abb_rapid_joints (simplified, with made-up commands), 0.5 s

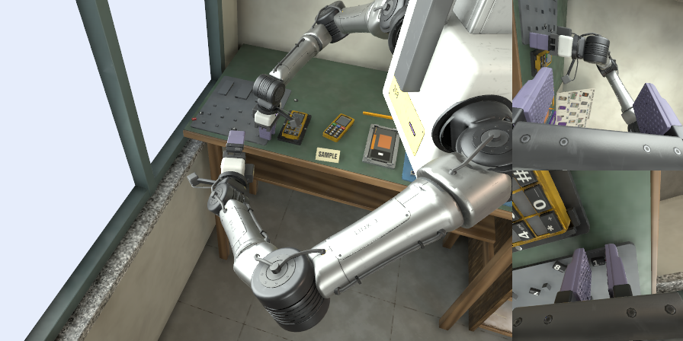R joints 21 61 -56 117 51 -78 77, 350 -326 880, 0 0 -100, 45 89 0, 20. L joints 67 25 -105 93 20 31 132, 445 -81 1045, -12 -99 0, 0 0 100, 94. Torso joints 468. Base. Camera 433 661 1787, -3 -67 -74, -100 4 1
T_ROB_R: MoveAbsJ [21.3,61.3,-55.7,116.7,51.2,-77.5,77.1], v10, fine, tool0;
T_ROB_R: g_MoveTo 20.3;
T_ROB_L: MoveAbsJ [67.3,25.4,-105.2,92.6,19.6,31.4,132.3], v10, fine, tool0;
T_ROB_L: g_MoveTo 94.0;
Set_torso [467.6];
Set_base [0.0,0.0,0.0];

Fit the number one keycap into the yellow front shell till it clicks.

T_ROB_R: MoveAbsJ [22.0,62.2,-55.1,118.4,52.3,-78.7,77.3], v20, fine, tool0;
T_ROB_R: g_MoveTo 10.4;
T_ROB_L: MoveAbsJ [67.3,25.4,-105.2,92.5,19.6,31.4,132.3], v10, fine, tool0;
Set_base [-0.1,-0.2,0.0];
